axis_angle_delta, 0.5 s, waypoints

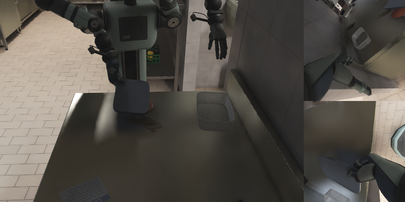R 547 -114 948, 89 44 -11, -5 -16 -99, 0, tips 14 33 104, 20 44 105, 3 43 105, -11 41 101. L 481 288 1013, 0 0 -100, -100 0 0, 81, tips 13 10 103, 18 -89 104, 3 -89 105, -11 -90 102. Camera 1465 -193 1471, -81 18 -55, 21 98 0

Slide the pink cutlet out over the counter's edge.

right position: 10.3 -5.0 0.6; rotation: -0.20 0.26 -0.94 8.8; thumb: 0.0 2.7 -1.4; index: -0.4 -1.5 -0.8; middle: 0.1 -0.3 -0.1; ring: 0.1 -0.5 -0.2
left position: 0.1 0.0 -0.1
